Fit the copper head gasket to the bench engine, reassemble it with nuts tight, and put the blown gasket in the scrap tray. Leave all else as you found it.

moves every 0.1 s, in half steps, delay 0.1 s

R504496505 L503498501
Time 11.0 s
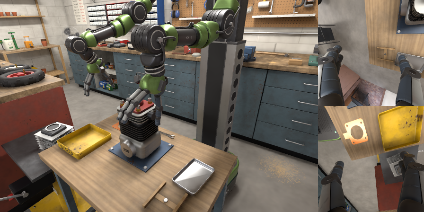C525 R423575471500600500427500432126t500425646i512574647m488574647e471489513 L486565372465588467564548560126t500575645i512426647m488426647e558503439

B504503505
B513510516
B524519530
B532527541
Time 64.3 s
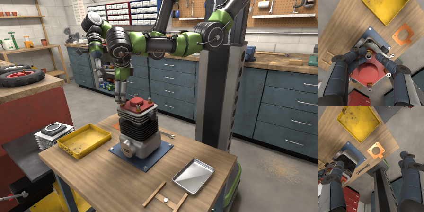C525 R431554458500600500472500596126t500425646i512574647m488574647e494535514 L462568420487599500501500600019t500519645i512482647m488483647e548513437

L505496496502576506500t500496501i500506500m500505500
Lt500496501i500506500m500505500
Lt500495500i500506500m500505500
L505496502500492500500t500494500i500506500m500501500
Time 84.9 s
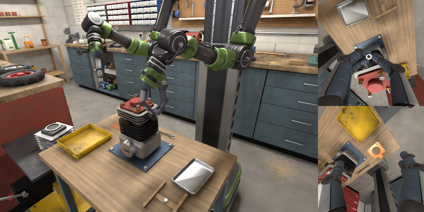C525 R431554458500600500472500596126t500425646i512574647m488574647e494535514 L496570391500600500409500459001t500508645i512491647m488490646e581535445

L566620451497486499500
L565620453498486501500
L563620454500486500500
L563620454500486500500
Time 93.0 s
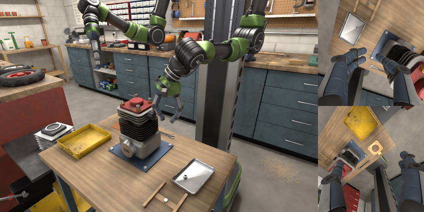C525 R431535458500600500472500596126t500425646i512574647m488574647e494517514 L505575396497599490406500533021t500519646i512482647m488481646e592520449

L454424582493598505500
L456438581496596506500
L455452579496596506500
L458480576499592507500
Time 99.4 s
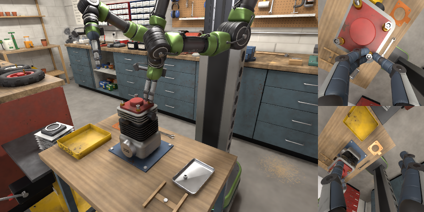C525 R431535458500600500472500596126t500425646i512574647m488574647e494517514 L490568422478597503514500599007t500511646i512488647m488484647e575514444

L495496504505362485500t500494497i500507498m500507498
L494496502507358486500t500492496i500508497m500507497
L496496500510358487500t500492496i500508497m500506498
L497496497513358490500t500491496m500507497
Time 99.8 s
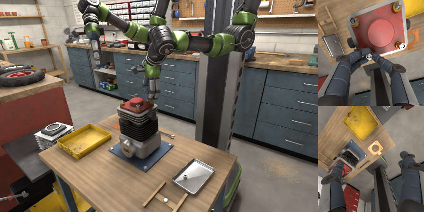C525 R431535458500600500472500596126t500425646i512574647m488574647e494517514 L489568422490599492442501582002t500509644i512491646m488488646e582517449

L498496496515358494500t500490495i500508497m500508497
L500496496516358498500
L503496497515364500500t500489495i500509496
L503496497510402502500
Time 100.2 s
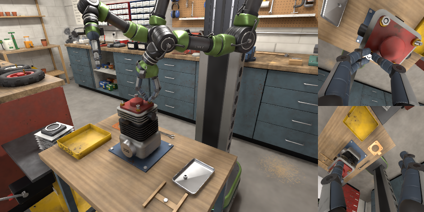C525 R431535458500600500472500596126t500425646i512574647m488574647e494517514 L488568421500600497401501516001t500508644i512491646m488490645e585519453

L504496500505444502500
hold
hold
hold
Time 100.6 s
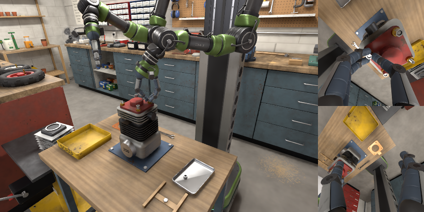C525 R431535458500600500472500596126t500425646i512574647m488574647e494517514 L488568421499600500402499482000t500509644i512492646m488490645e587519455

hold
L503498503499504498500t500494497i500504498m500502499
L505498502499508498500t500501500i500501500m500501500
L503498503497520499500t500502500i500499500m500498500
L504498505496534500500t500502500i500497500m500497500
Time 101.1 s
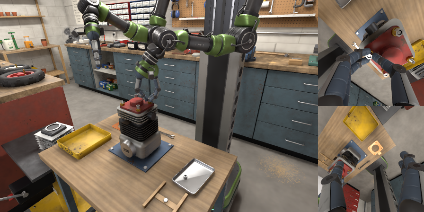C525 R431535458500600500472500596126t500425646i512574647m488574647e494517514 L488568421500600500401500484002t500510645i512491646m488490645e587519455

L502500506491566499500t500503500i500496500m500496500
L503500507487598501500t500506500i500494500m500494500
L503500507486622504500t500507500i500494500m500496501
L504498505485632506500t500505501i500494501
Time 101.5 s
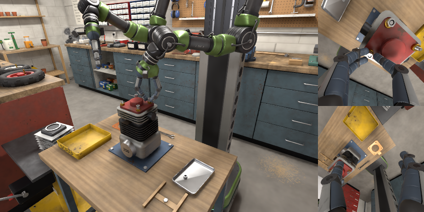C525 R431535458500600500472500596126t500425646i512574647m488574647e494517514 L489568422499600495402501521012t500515645i512486646m488485645e586519454

L506498504487636510500t500502501i500497501
L507498501490636513500m500499501
L509498501493636514500i500501500
L509498501495628515500i500501500
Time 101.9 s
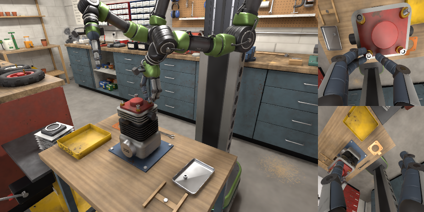C525 R431535458500600500472500596126t500425646i512574647m488574647e494517514 L489568422489599492444501583019t500518646i512482647m488483646e583518451

L507498501498594512500
hold
hold
L503498501
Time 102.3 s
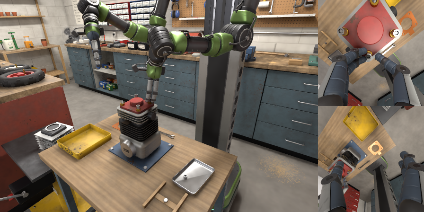C525 R431535458500600500472500596126t500425646i512574647m488574647e494517514 L489568422480598498490500600019t500518646i512483647m488483647e579516447

hold
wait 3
L504498498
hold
hold
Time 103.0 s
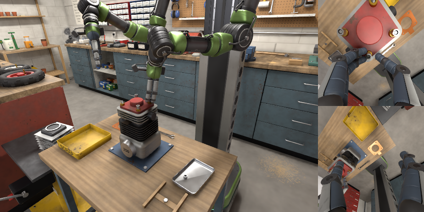C525 R431535458500600500472500596126t500425646i512574647m488574647e494517514 L489568422480598498491500600019t500518646i512483647m488483647e578516447

L506500498500542504500t500495500i500505500m500505500
L507500495499576509500
L507498495500574511500t500495500i500505500m500505500
Lt500495500i500506500m500505500
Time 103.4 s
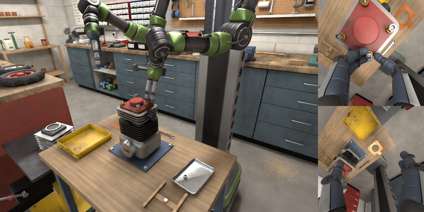C525 R431535458500600500472500596126t500425646i512574647m488574647e494517514 L490568422478597503515501599011t500514646i512486647m488486647e576515445

L504498500501514502500t500495500i500501500m500505500
L503498503499492498500t500495500m500505500
L502498504500452494500t500495498i500505498m500504498
L498498505500410489500t500491495i500510496m500508496
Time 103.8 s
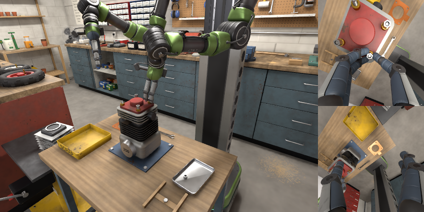C525 R431535458500600500472500596126t500425646i512574647m488574647e494517514 L490568422477597505524501597006t500511646i512488647m488489648e574513444

L496498506503378486500
L495498504505362485500t500490496i500509497m500510496
L494496502507358486500t500489495m500512495
L496496500511358489500t500488495m500513495
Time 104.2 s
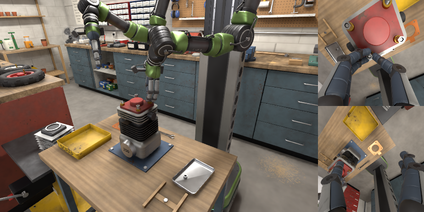C525 R431535458500600500472500596126t500425646i512574647m488574647e494517514 L489568422486599493460501591002t500510645i512492646m488489647e580517448

L497496499513358490500t500487494i500508497m500514494
L498496496515358494500i500507497
L500496496516358498500
L502496495515364500500
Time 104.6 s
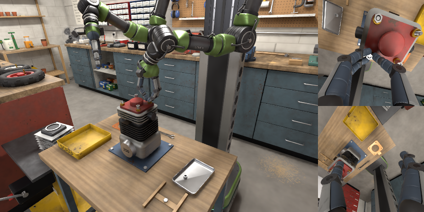C525 R431535458500600500472500596126t500425646i512574647m488574647e494517514 L488568421499600494406501535001t500510645i512493646m488490647e585519452

L503496497512402502500
L504496498505444502500
hold
L503496501
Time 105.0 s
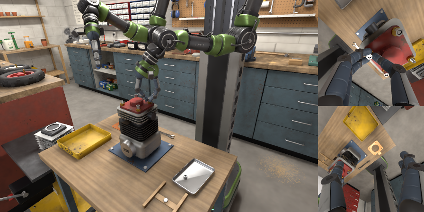C525 R431535458500600500472500596126t500425646i512574647m488574647e494517514 L488568421500600500401500483001t500510645i512493646m488490647e587519455

hold
hold
L503498501500504500500t500493497i500503499m500506497
L503498501500508500500t500501500i500501500m500501500
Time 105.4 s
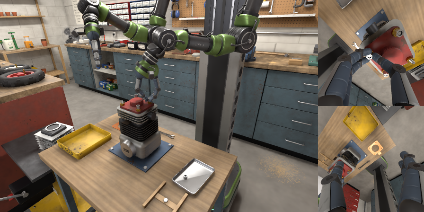C525 R431535458500600500472500596126t500425646i512574647m488574647e494517514 L488568421500600499402500482001t500510645i512493646m488490647e587519455

L503498501498518501500t500502500i500499500m500499500
L503498503496534502500t500503500i500498500m500497500
L504500505492566501500t500503500i500496500m500496500
L505500507487598501500t500506500i500492500m500493500
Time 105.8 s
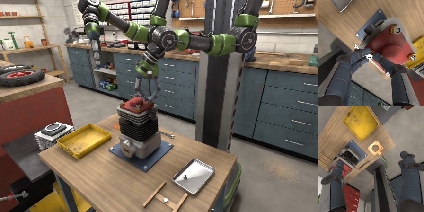C525 R431535458500600500472500596126t500425646i512574647m488574647e494517514 L488568421500600498400500494006t500512645i512491646m488488647e586519454

L503500507486620504500i500491500
L504498505485630506500t500504500m500497500
L506498504487634510500i500498500
L508498503490636513500
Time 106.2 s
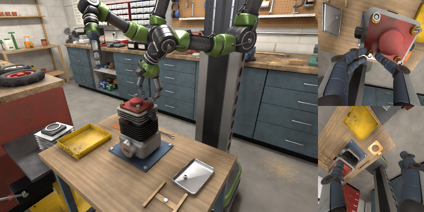C525 R431535458500600500472500596126t500425646i512574647m488574647e494517514 L489568422495600491417501556018t500518645i512482646m488483647e585519453

L507498501493636514500
L507498501495628515500
L506498500498594512500
hold
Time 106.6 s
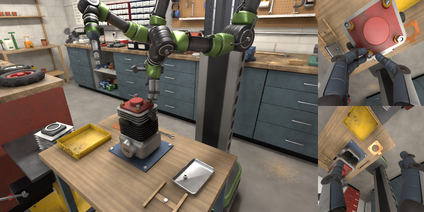C525 R431535458500600500472500596126t500425646i512574647m488574647e494517514 L489568422482598495476501597019t500518645i512483646m488483647e581517448

hold
hold
hold
L503498501
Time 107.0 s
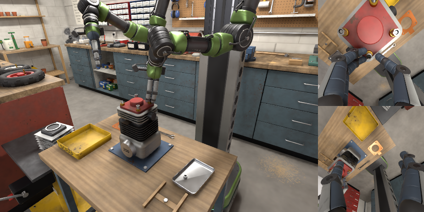C525 R431535458500600500472500596126t500425646i512574647m488574647e494517514 L490568422480598498491500600019t500518645i512483646m488483647e579516447

L504498498499522503500t500496500i500504500m500506499
L506500498499560507500
L505498496499576509500t500496500
L506498498501558508500t500495500i500504500m500505500
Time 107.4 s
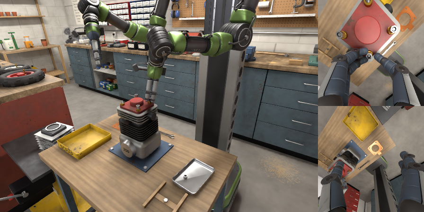C525 R431535458500600500472500596126t500425646i512574647m488574647e494517514 L490568422478598501508501600012t500515645i512485646m488487646e577515446

Li500504500m500499500
L503498503502506499500t500495500i500504500
L502498504500474496500t500499500i500499500m500501500
L500498504499430492500t500496498i500503499m500505499
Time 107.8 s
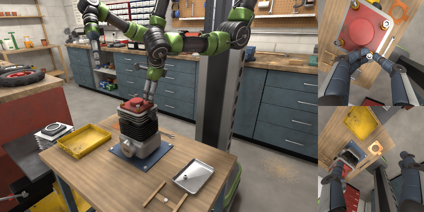C525 R431535458500600500472500596126t500425646i512574647m488574647e494517514 L490568422477597506526500597006t500511646i512488647m488487646e574513444

L498498505499390487500t500492496i500506497m500509497
L498498505502368484500i500507497
L495496504506360484500t500491496m500509497
L496496502510358487500t500491496i500506498m500510496
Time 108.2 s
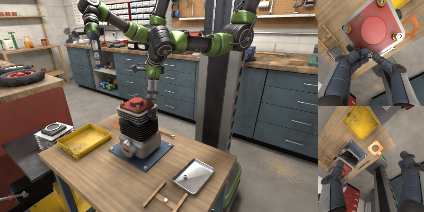C525 R431535458500600500472500596126t500425646i512574647m488574647e494517514 L489568422485599494469501595004t500510645i512489646m488488647e580516448

L496496500511356491500t500490495i500507497m500511495
L497496497512356493500t500489494
L498496496516356496500t500489495m500511496
L502496495516358498500i500507498m500509497
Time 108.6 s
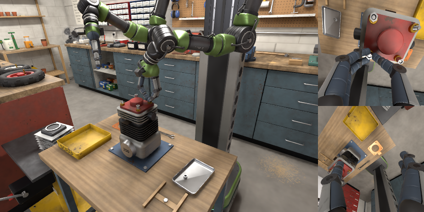C525 R431535458500600500472500596126t500425646i512574647m488574647e494517514 L488568422498600493410501544001t500509644i512490645m488491645e585519452

L502496495513382501500
L503496497508424503500
hold
hold
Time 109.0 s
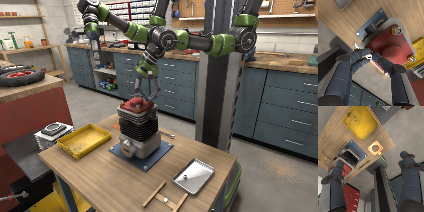C525 R431535458500600500472500596126t500425646i512574647m488574647e494517514 L488568421500600500401500484001t500509644i512491645m488491646e586519454

hold
hold
L503498501500502500500t500491496i500505498m500507497
L505498502497508499500t500497499i500502499m500502499
L503498503497518499500t500501500i500499500m500499500
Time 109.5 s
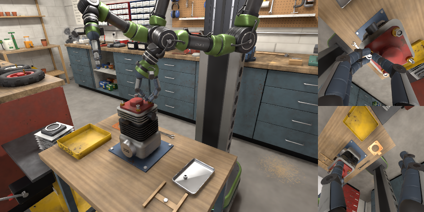C525 R431535458500600500472500596126t500425646i512574647m488574647e494517514 L488568421500600500402500482001t500509644i512491645m488491646e587519455

L503498503496534500500t500502500i500498500m500498500
L504500505492566501500t500503500i500497500m500496500
L504500505487598501500t500504500i500496500m500495500
L505500507486620504500t500506500i500494500m500494500
